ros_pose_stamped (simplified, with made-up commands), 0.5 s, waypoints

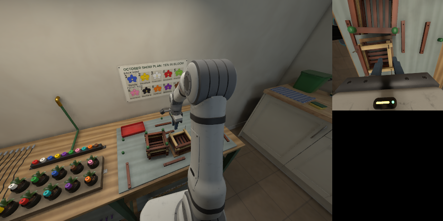R 520 -46 169, 0 0 -100, 99 11 0, 29. Camera 8 131 726, 77 -17 -62, -22 -98 0
pose: {position: {x: 0.5197, y: -0.0461, z: 0.1686}, orientation: {x: 0.666, y: 0.746, z: -0.001, w: 0.001}}
gripper: {position: 0.0287}

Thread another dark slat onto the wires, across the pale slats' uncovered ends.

pose: {position: {x: 0.6352, y: -0.0077, z: 0.1663}, orientation: {x: 0.675, y: 0.738, z: 0.002, w: 0.001}}
